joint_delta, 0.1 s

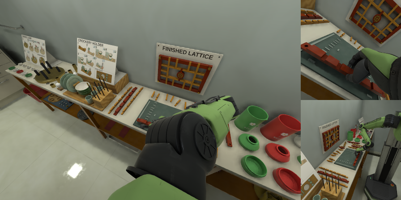R joints -51 54 135 -99 129, 170 -415 60, 0 -6 -100, 1 -100 6, 19, tips 15 30 124, 24 64 125, 7 64 125, -10 37 62. Torso joints 738. Base. Head -65 48. Camera 83 -72 712, 28 -61 -74, -91 -42 0

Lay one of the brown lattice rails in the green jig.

R504493495502494486t501519494i499490497m499490496r500500500 E501500
